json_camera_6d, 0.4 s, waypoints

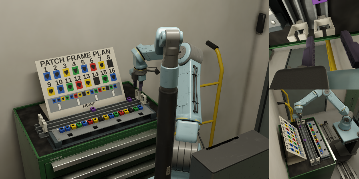R 28 -6 1734, -1 88 47, -51 -41 76, 45. Base. Camera 886, 1 -89 -46
{"arm": {"position": [0.028, -0.006, 1.734], "rotation": [-0.862, 0.234, -0.449, -0.507, -0.408, 0.759], "gripper": 0.045}, "base": [0.000, 0.000, 0.000]}

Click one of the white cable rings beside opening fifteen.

{"arm": {"position": [0.029, 0.017, 1.748], "rotation": [-0.862, 0.232, -0.451, -0.507, -0.401, 0.763], "gripper": 0.045}, "base": [0.000, 0.000, 0.000]}
